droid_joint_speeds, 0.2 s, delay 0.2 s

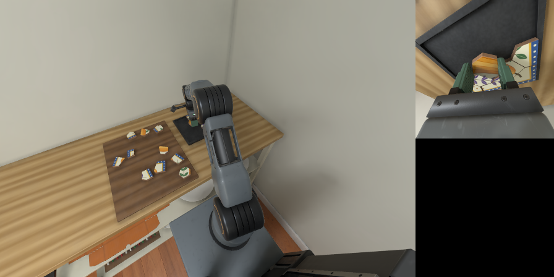R joints 13 42 79 0 59 90, 590 -119 60, 0 1 -100, 97 -23 0, 48. Torso joints 462. Base. Camera 7 127 646, 56 -33 -76, -51 -86 0

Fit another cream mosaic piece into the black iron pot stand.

[0.05, 0.01, 0.00, 0.03, -0.03, -0.01, 0.53, 0.000, 0.000, 0.000, 0.00]
